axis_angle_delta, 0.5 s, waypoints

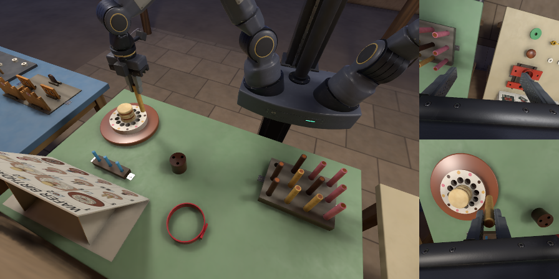R 330 -560 213, 0 1 -100, 5 100 1, 17. L 426 324 305, 0 0 -100, 0 100 0, 110. Base. Camera 813 -169 659, -61 -16 -78, -28 96 3

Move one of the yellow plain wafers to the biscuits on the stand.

right position: -0.2 -4.2 -5.6; rotation: -0.62 -0.49 0.62 0.5; gripper: 1.5
left position: 0.0 0.0 0.0
base: 0.1 0.0 0.0
